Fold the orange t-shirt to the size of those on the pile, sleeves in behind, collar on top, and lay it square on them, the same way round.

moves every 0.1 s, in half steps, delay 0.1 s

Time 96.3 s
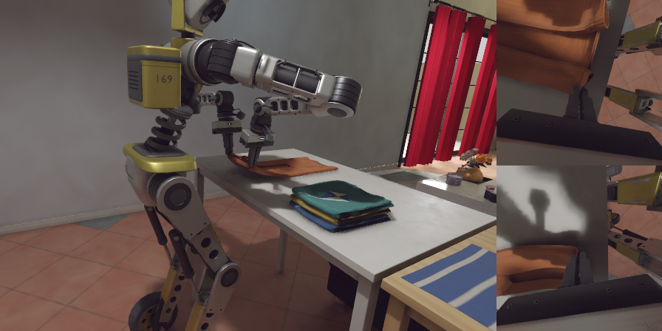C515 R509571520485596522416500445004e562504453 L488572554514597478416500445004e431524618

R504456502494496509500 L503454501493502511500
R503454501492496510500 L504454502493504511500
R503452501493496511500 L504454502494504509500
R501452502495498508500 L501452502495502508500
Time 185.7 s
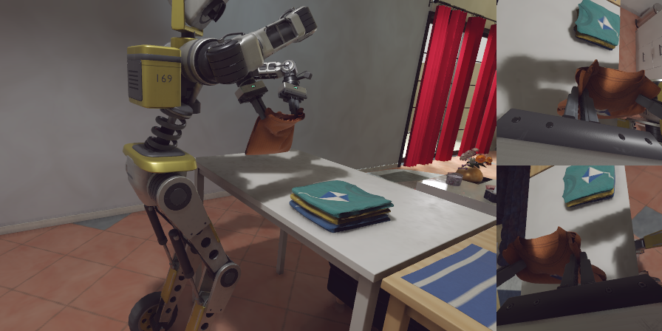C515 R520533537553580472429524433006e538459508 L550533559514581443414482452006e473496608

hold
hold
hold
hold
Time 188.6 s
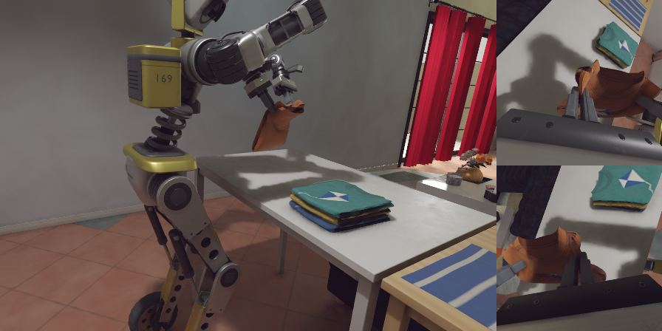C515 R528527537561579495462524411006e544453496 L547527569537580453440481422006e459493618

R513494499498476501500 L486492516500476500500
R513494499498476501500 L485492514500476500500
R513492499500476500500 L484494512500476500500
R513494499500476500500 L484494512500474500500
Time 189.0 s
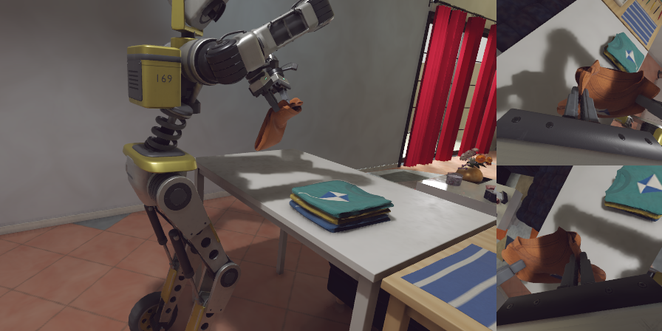C515 R531526537561579506479523405006e547452490 L544525572545580460455481413006e453491621

R514494501500476500500 L484494512500474500500
R514494503500474500500 L481494511500474500500
R514494503500474500500 L480496510500474500500
R514496503500474500500 L480496510500474500500
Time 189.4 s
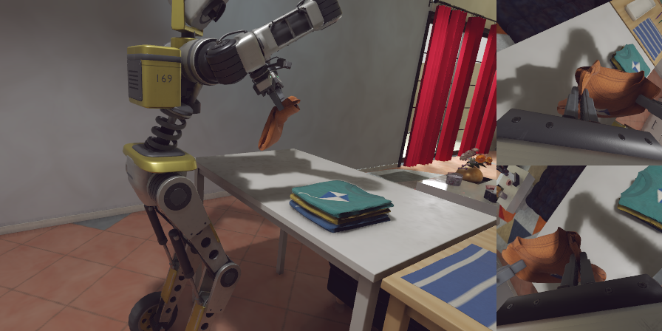C515 R534524538559579518498524403006e550453482 L540524575552580469473481406006e447489623

R514496503500474500500 L482494509501474502500
R515494505499474498500 L482494509501474502500
R513494506499476498500 L482496509500474500500
R511496507500476500500e508502460 L481496507500474500500e484484505
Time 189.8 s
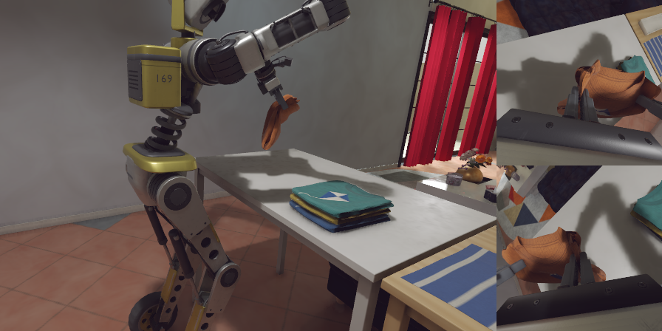C515 R537523539555579529517523404006e553454474 L536523576557580480492481402006e443486624

R513496506500474500500e509504457 L480496505500474500500
R514496508500474500500e510508459 L480496505500476500500
R512498509500476500500 L481496504500476500500
R511498510500478500500 L481498504501476502500
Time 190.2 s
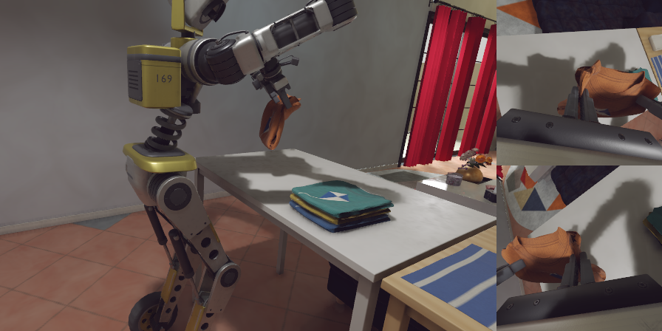C515 R540523541548579539535523409006e555456465 L532522577560580491510481402006e441484624

R511496510500478500500 L483498503500476500500
R511496510500478500500 L482498501500478500500
R511498510500478500500 L482498501501478502500
R509498511500480500500 L484498500501478502500
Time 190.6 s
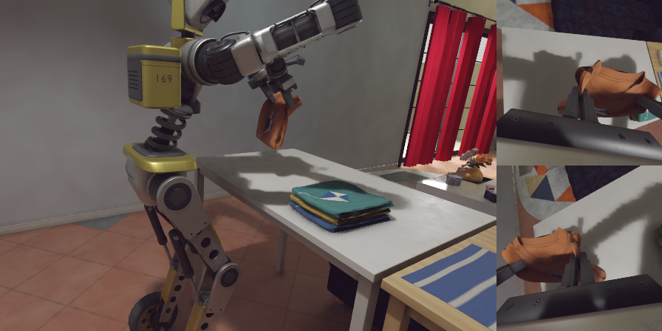C515 R542522543541579546550523417006e557458458 L528522578560580501527482405006e441482624

R508500509500482500500 L487500501500480500500
R508500509500482500500 L487500501500482500500
R508498509500482500500 L488498500500484500500
R505498509500484500500 L489498497500484500500
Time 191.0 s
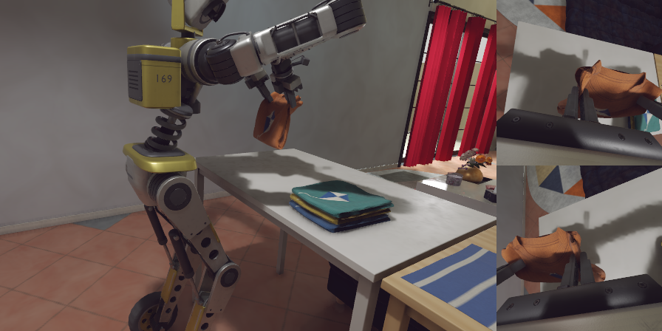C515 R544522545534579552561523424006e557461454 L525522578559580510540481410006e442482624

R505500509500486500500 L490500499500484500500
R505500509500488500500 L490500499500488500500
L493500500501494502500
R500500500500498500500 L498500501
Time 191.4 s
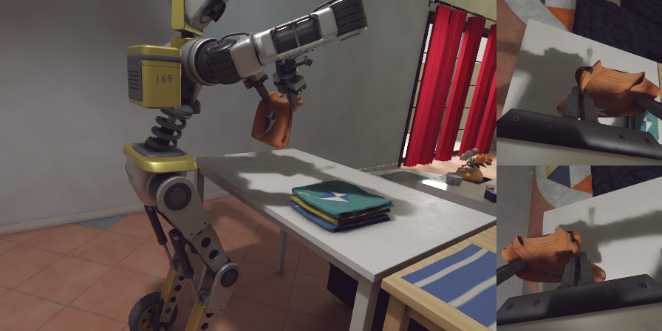C515 R545522547529579554567524430006e558462453 L523522577558580515547482414006e443481623

L500500500500498500500
hold
hold
hold
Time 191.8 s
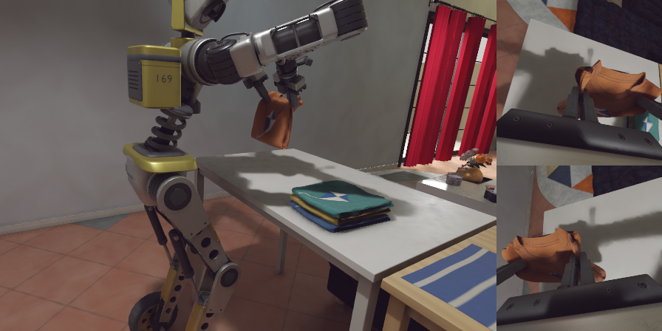C515 R545522547529579555567524430006e558462452 L523522577558580515548482414006e444481623

hold
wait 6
B495500500
B485500500
B472500500
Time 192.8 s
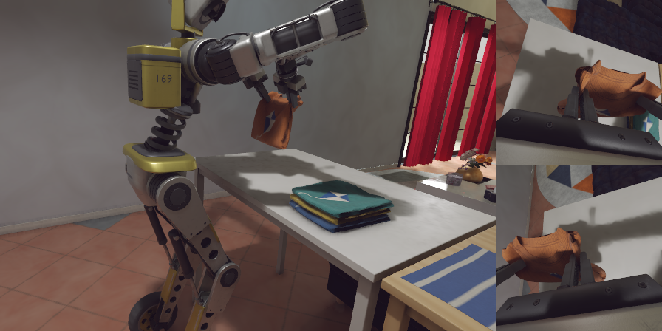C515 R544522546529579554567524430006e556462451 L522522577558580515548482414006e442481622

B460500500
L497498499 B450500500
R499498498 B443500500
B439500500
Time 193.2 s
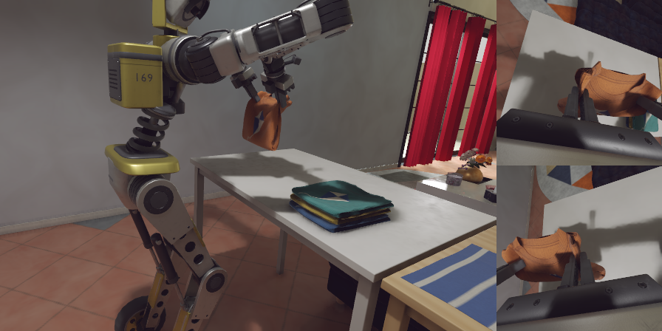C515 R529522535529579554567524430006e539462439 L507522566558580515548482414006e425481610

B438500500
B440500500
B445500500
B452500500
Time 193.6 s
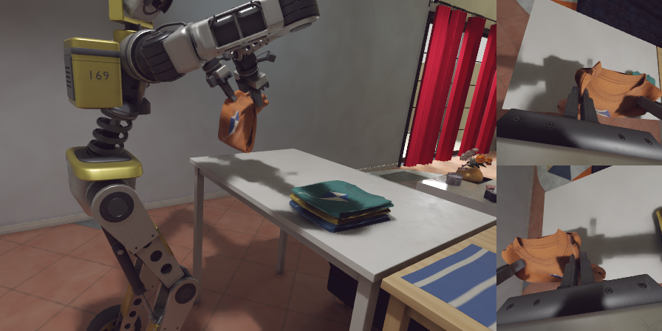C515 R507522519529579555567524430006e517462424 L485522550558580515548482414006e403481595

B462500500
B474500500
B487500500
B497500498
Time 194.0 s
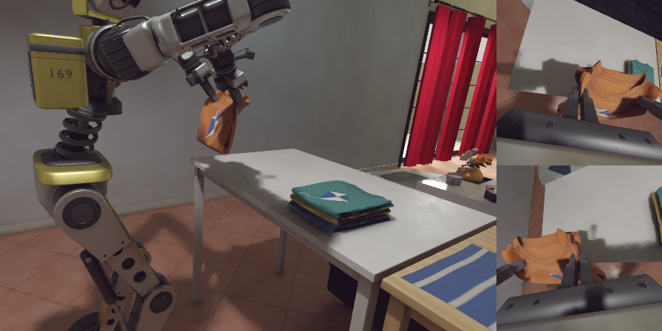C515 R494521511529578555567524430006e507462416 L472521541558580515548482414006e393481587

B502500492
B501500484
B500500477
B499500469
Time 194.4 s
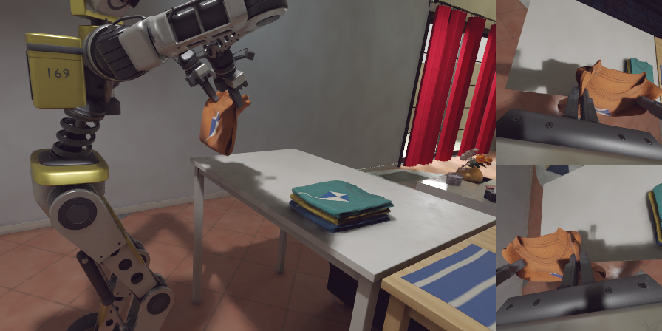C515 R497522508531579553565524428006e505462412 L476522539559580513545482413006e399481588

B500500462
R501500497 L502500499 B500500455
R501500497 B500500449
B499500443
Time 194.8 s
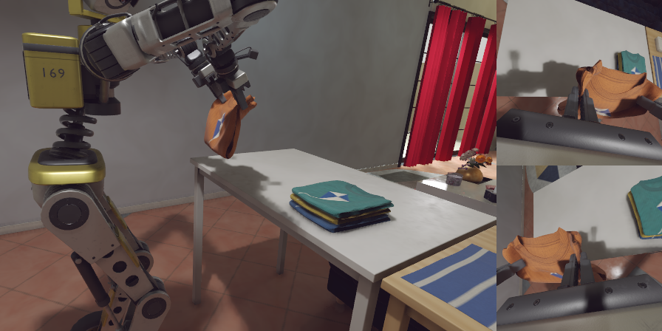C515 R501522495537579549556524420006e497462398 L484522529560580506534481408006e416481586

B499500437
B500500432
B500500428
R502500499 L500500500 B500500425
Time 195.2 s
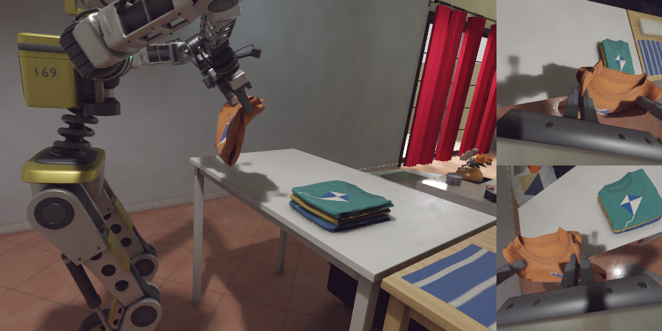C515 R505522474546579541539524411006e482462378 L495522510560580494515482403006e440481579

B500500422
R499500498 L499500498500502500500 B500500419
B500500418
B500500418
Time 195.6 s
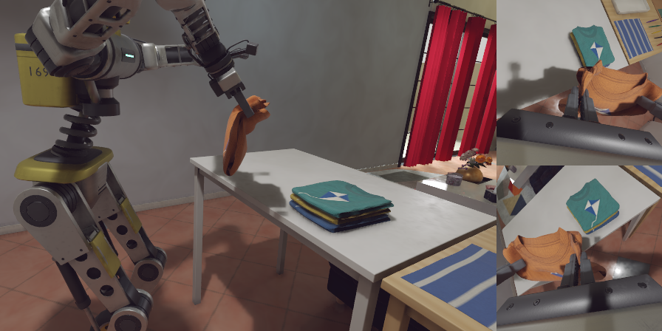C515 R504522447555579529516524404006e458462360 L504522485556580480491482402006e467481565

B500500418
B500500418
R500500500500502500500 B500500419
B500500421
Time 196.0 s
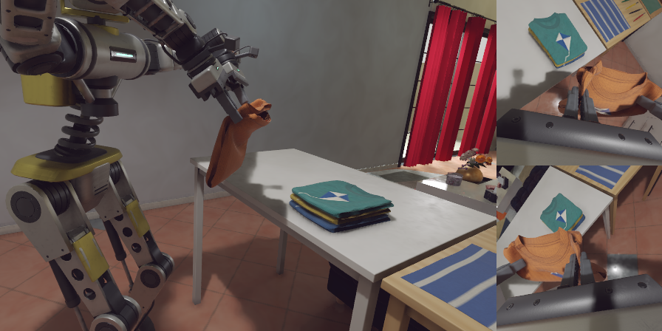C515 R497522421560579514492524403006e431462348 L506522457549580466467482408006e490481545

B500500425
B500500429
B500500433
L501498502 B500500437
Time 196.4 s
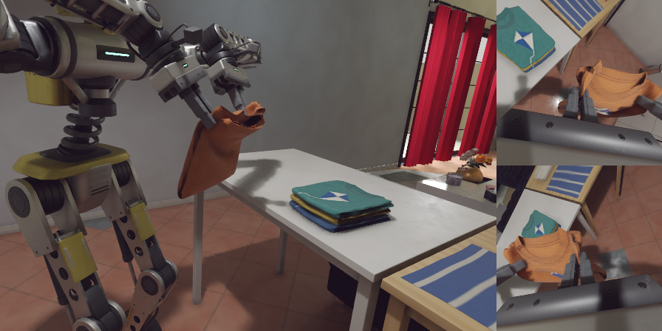C515 R485522399562578500470524408006e405462343 L501522433541580456447482417006e506481522

B500500443
B500500449
B500500455
B500500462
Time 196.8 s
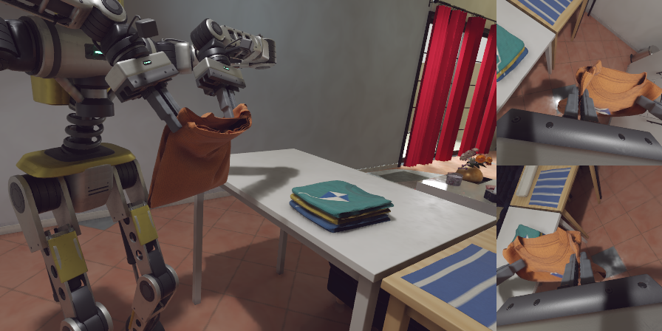C515 R473522385561578490455524414006e385462343 L495522416533580450434482428006e514481504

L501500502 B500500470
R501500502 B500500477
B500500484
L501500502500498500500 B500500492
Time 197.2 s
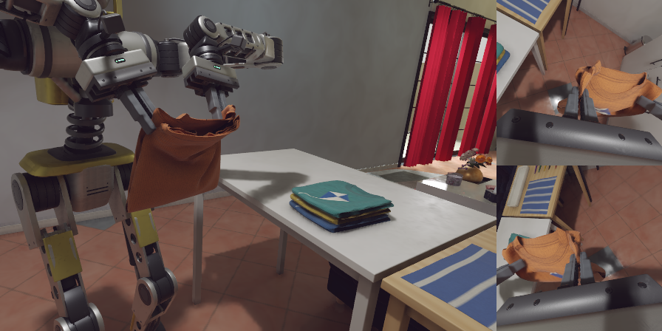C515 R466522379560578484447524418006e377462345 L490522408528580447428482434006e516481495

B503500498
B510500501
R502500499 B520500501
B529500500
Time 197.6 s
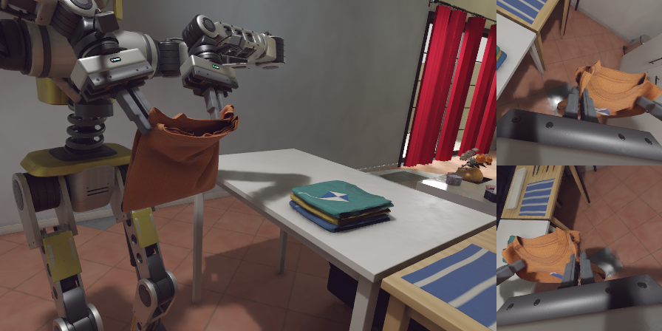C515 R467522377560578484447524419006e380462342 L492521406528580447428481433006e520481492

B538500499
B546500500
B554500500
L502502499 B559500500
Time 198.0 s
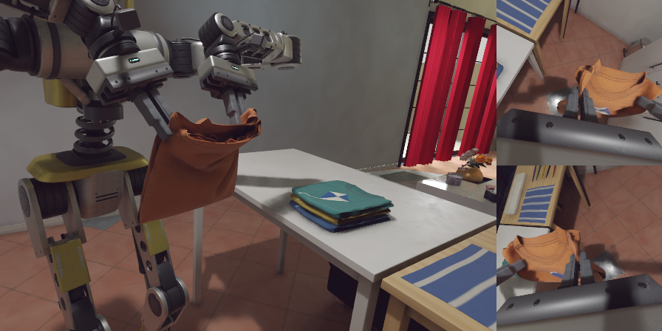C515 R480522365560578484447524419006e394462329 L505521394528580447428481434006e534481479

B563500500
B566500500
B567500500
B567500500
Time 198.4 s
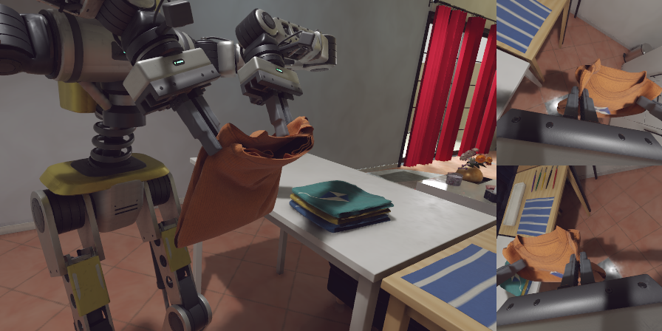C515 R502522347560578484447524419006e416462310 L527522375528580447428481434006e556481460

B566500500
B564500500
B559500500
B553500500
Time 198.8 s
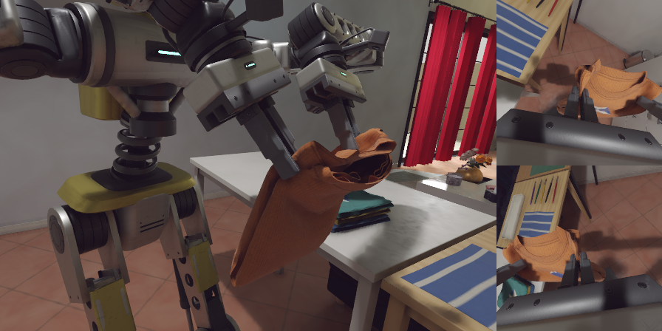C515 R523522327560579484447524419006e437462292 L548522356528580447428481434006e577481442

B547500500
B539500500
B531500500
B521500500
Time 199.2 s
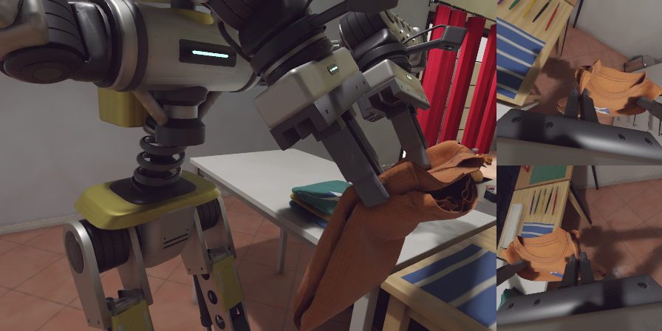C515 R538522314560579484447524419006e450462280 L563522343528580447428481433006e590481430

B512500500
B503500502
B500500507
B499500514
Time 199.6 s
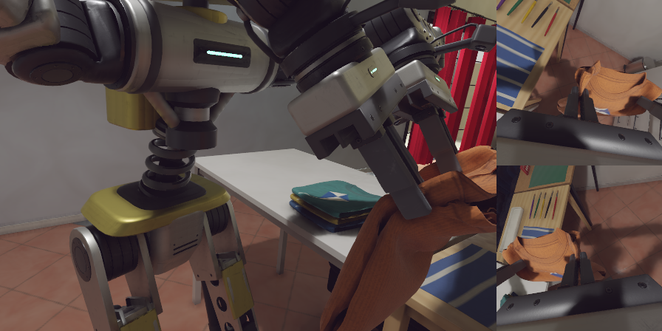C515 R542522312560579484447524419006e453462278 L566522341528580447428481433006e592481429

B500500522
L501500502 B500500531
R501500502498498501500 B501500538
B501500545
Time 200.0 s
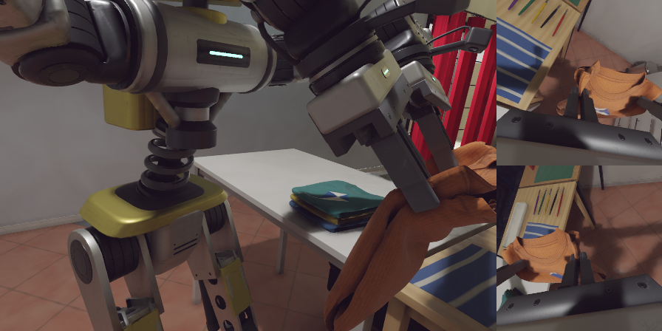C515 R548522318561579489454524415006e464462277 L570522348532580450433481428006e589481440

R500500500500500500500 L503500501 B500500552
R500500500 B500500558
B500500563
B500500568
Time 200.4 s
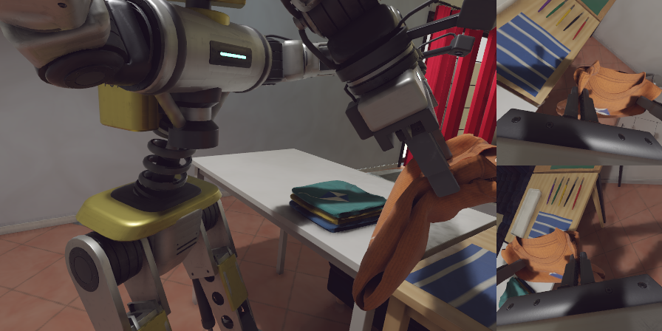C515 R560522331562579499469523408006e485462277 L577522365540580455446481418006e580481459

B500500572
L499500503 B500500576
R500498500 B500500579
B500500580
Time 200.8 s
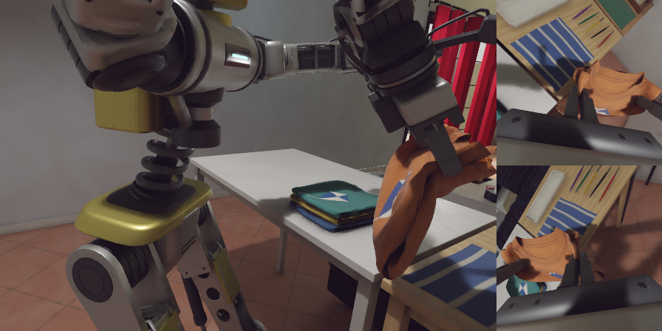C515 R572522352560579513490523403006e512462283 L582522389549580465465481408006e562481483

B500500581
R500500500 B500500582
B500500582
B500500581
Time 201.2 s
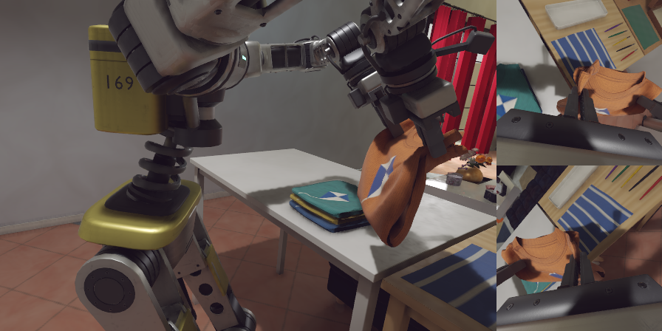C515 R580522379555579527514523404006e539462297 L580522417556580479489481402006e538481502

B500500579
B500500576
B500500572
B500500567
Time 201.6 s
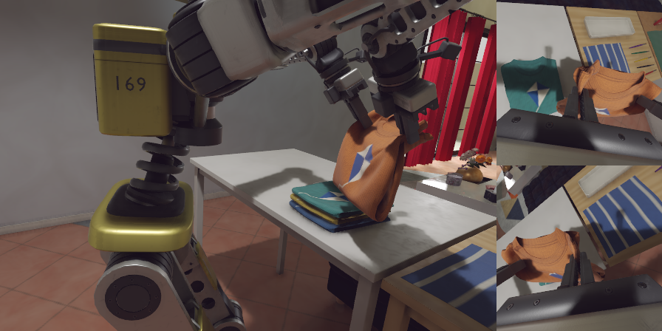C515 R581522405547579540537523410006e561462315 L572522442560580492513481403006e512481515

R499500498 B500500563
R499500498500500500490 B500500558
B500500551
B500500544
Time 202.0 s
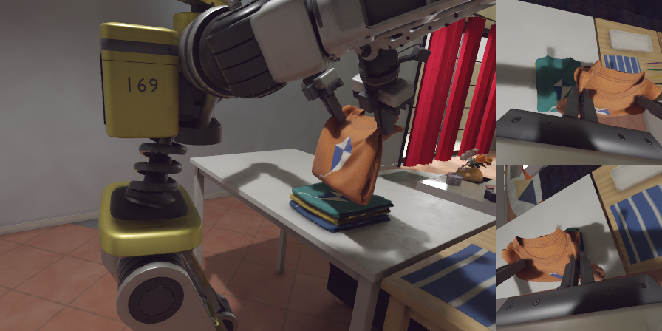C515 R578522425539579548553523418005e574462332 L562522459560580504531481407006e490481520

L502500499 B500500538
R501500497 B500500530
B500500522
B500500514
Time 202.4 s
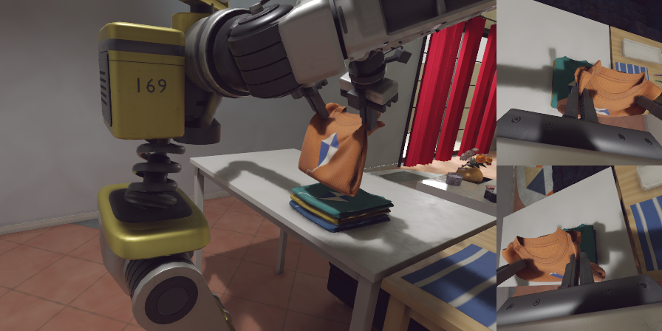C515 R574522436534579552561523424005e579462342 L555522469559580510540481410006e479481521

R501500497 L501498497 B500500507
hold
hold
R500498500
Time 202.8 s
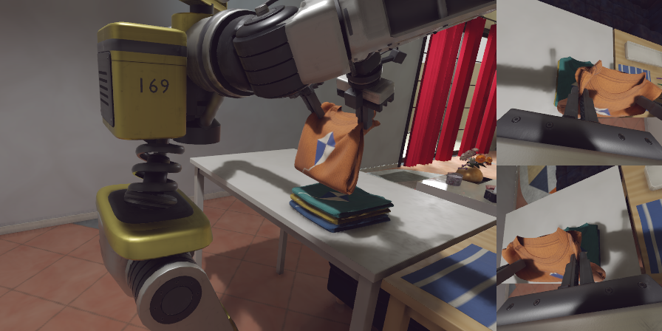C515 R574522437533579552562523425005e580462343 L554522470559580511542481411006e478481521

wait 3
L500500500
hold
R499504503 L499504503
R499508503 L499508505
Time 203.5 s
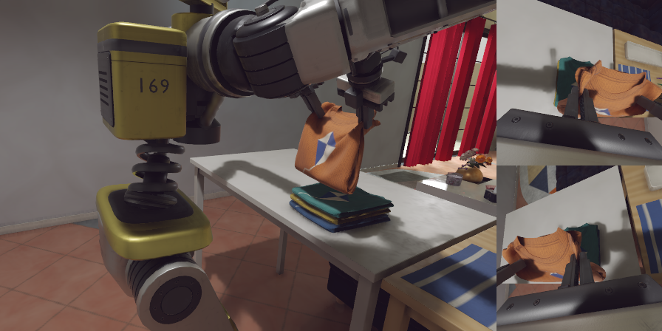C515 R574522438533579552562523425005e580462343 L554522470559580511542481411006e478481521

R499514505 L499512505
R500516507 L499516505
R500518507 L498518508
R500520507 L498520508
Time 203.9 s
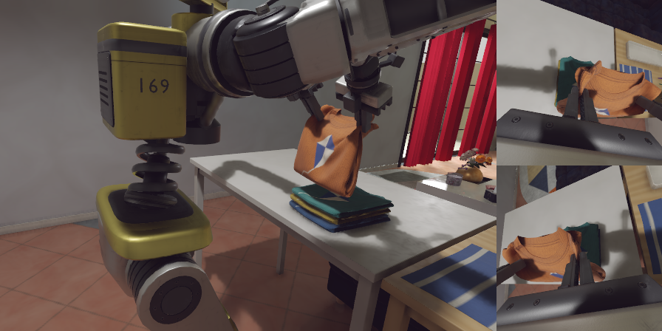C515 R574525439533579552562523425005e581464346 L554525471559580511542481411006e476483521

R501520506 L500522507
R501522506 L501522506
R500524504 L501524506
R502526503 L500526504
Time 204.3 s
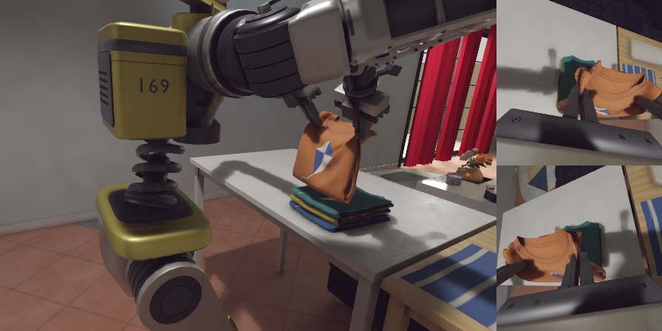C515 R574530440533579552562523425005e582466348 L554529472559580511542481411006e475486522

R502526503 L502526503
R504524502 L503524505
R507520503 L506518506
R508514505 L506514506
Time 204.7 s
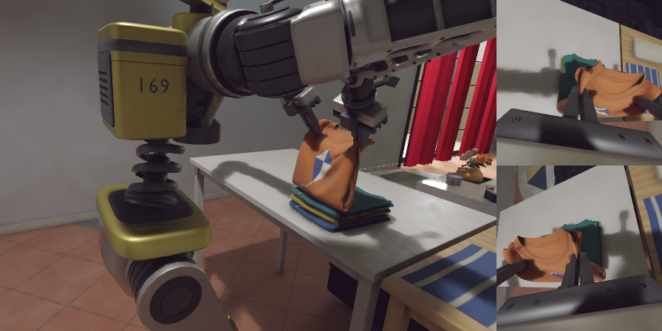C515 R574535441533579552562523425005e584470350 L554535473559580511542481411006e475489522

R511510507498500501500 L511512507
R514508508 L512510509499498503500
R514508508499500503500 L513506511
R512506509 L512504509498500501500
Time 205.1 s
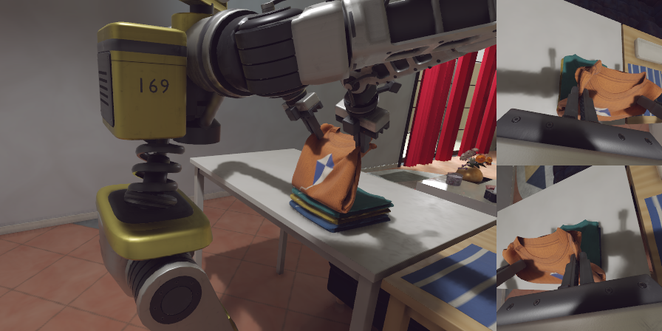C515 R577537443532579552562523425005e584471351 L557537475558581511543482412006e476490522

R509502506 L509502506
hold
L500500500
hold
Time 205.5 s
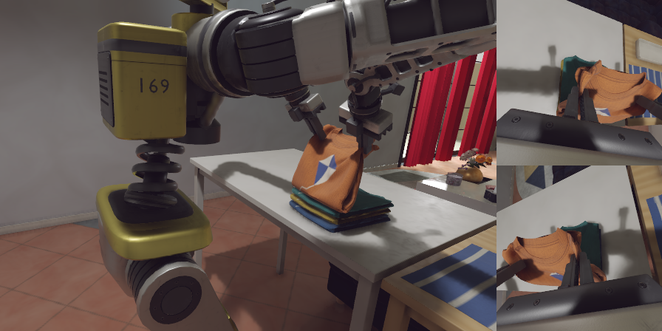C515 R578538444532580552562524425005e584471351 L558538476558581511543481412006e476491522

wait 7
R504504502 L505502504e502494499
R510508505498498501500 L511506507
R514510508 L514510508499500503500
R517510508498500501500e500498507 L513512511
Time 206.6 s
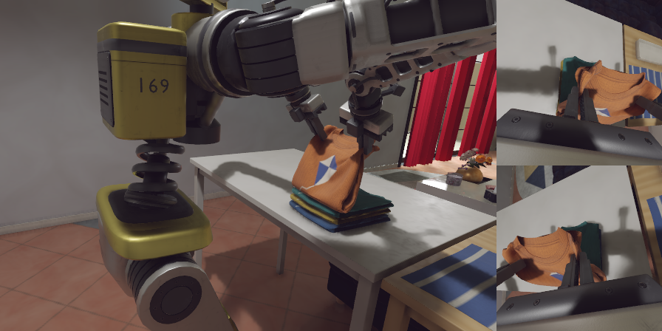C515 R580539445531580551562524425005e584472352 L560539477558581511543481412006e477490521

R515512510e500500512 L514512512
R518512510499500503500e501504509 L516514511499500503500
R519516512498500504500 L519516512498498504500
R519516512498500504500 L519516512498498504500
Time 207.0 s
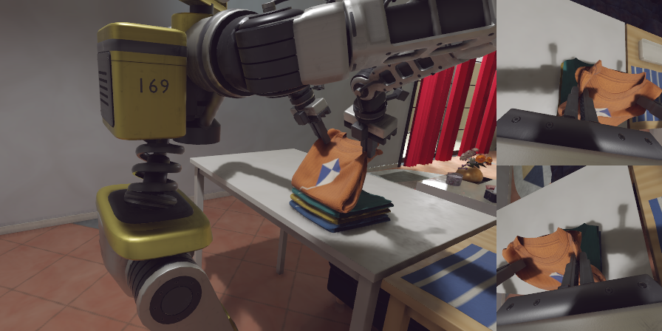C515 R584542447530581551561524425005e585472354 L563542479556582510543481412006e479492521

R519518512498500504500 L519518512498500504500
R521520511498500504500 L519520512496500505500
R521522511496500505500 L519522512497500507500
R519522512497498507500 L519522512497500507500
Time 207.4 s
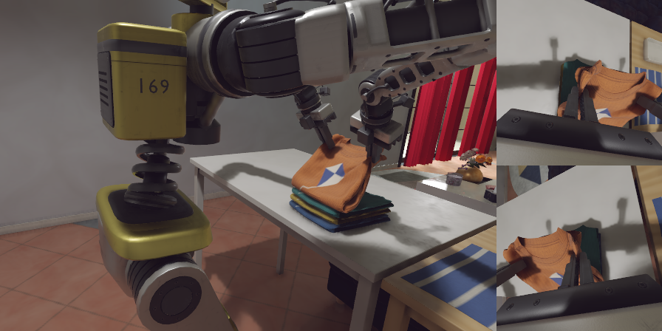C515 R588546450527583549560525424005e585475357 L568546482553584508544481412006e481493520

R518524510495498508500 L517522513497500507500
R518526510495500508500 L516524511495500508500
R516526511495500508500 L515526510494500509500
R515526510494500509500 L515528510494498509500
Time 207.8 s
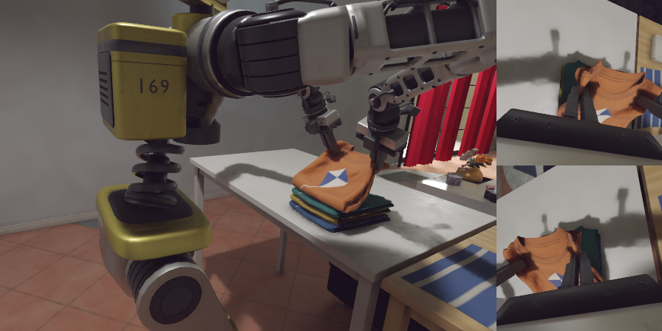C515 R592552452522586546559526424005e586478361 L572551484548588505545480413006e484495518

R515526510494500509500 L515528510495498510500
R514528508495500510500 L513528511495500510500
R514528508495500510500 L512526509495500510500e520502490
R511528507494500509500 L512526509494500509500
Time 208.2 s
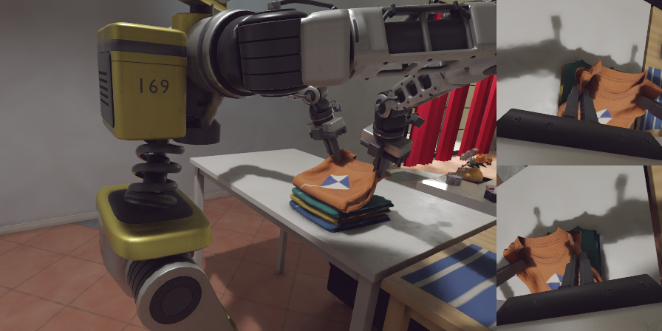C515 R595558454515590542557527422005e586482365 L575558486541591501547480414006e488497516

R511526507494500509500e499516522 L511526507494500509500
R510524505493500511500e499514517 L509526506493500511500
R509524504495500510500 L509524506495500510500
R509524504494500509500 L508524505495500508500
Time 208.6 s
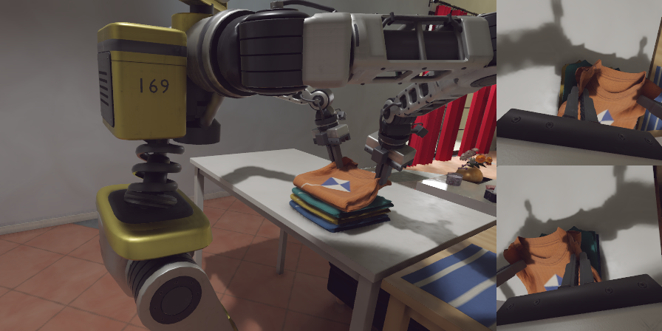C515 R597563456508592537555527421005e586486369 L577563488534594496548479415006e492499514

R507522503495498508500 L507522503495500508500
R504520502497498507500 L505520504495498508500
R504518502496500505500 L502518503497498507500
R504514502496500505500 L501516502499500505500
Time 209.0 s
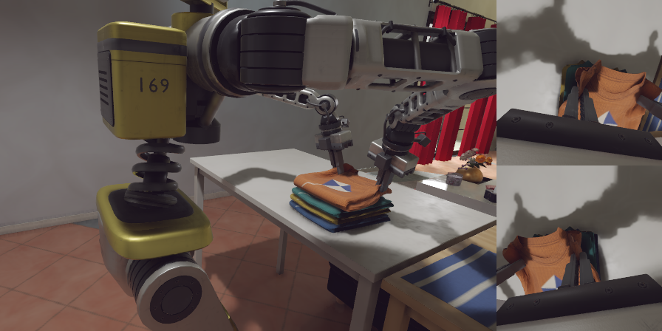C515 R599568456503594534554528420005e585490372 L579568488529596493550479416006e495501512

R501510502
hold
L501500502
L501500502
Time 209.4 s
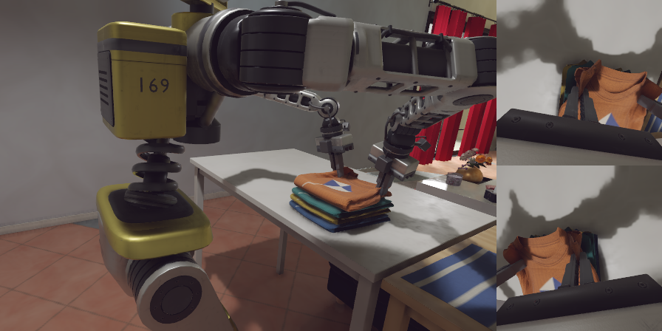C515 R599570457501594533554527420005e585491373 L579570489527596492550479416006e496502511

hold
hold
hold
R502504499498500501500 L500504500498500501500
R501508497498500504500 L498508501498500504500
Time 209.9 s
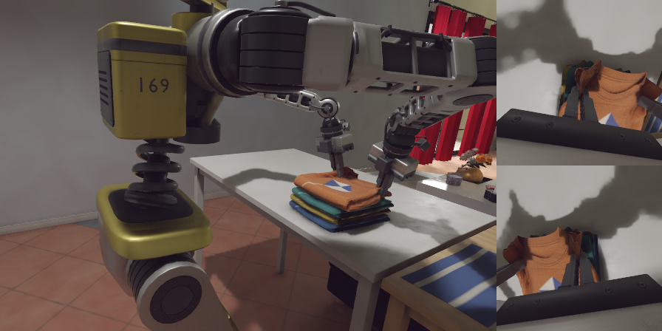C515 R599570457501595533553527420005e585491373 L579570489527596492550479416006e496502511

R499510498498500504500 L498510501498500504500
R499512498498500504500 L498510501498500504500
R498510497498500504500 L497508502498498504500
R498510497498500504500 L497506502498498504500
